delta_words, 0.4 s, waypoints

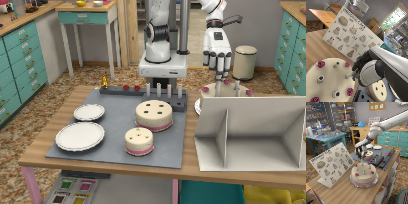R 267 507 1094, -1 100 0, 1 0 -100, 6, tips 21 51 176, 34 78 178, 9 79 178, -15 61 79, -31 60 72. Base. Camera 694, -1 50 87, 100 2 0

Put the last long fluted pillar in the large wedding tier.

R down 51 tipaway 0 close 6t500508498i499496499m500496498r500500500l501499500 B500500500
